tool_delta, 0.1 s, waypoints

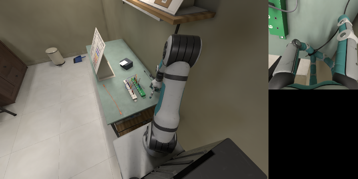R 204 724 569, 1 100 0, 95 0 -32, 8, tips 0 -12 132, 97 -31 141, 7 10 133, -7 10 133, -94 -31 143. Base. Head -25 51. Camera 780, 0 78 63, 100 0 0

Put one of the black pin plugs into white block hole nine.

R507459494499503557492t500503499i498501502m498496497r502498499l500499500 B500499500 E501500
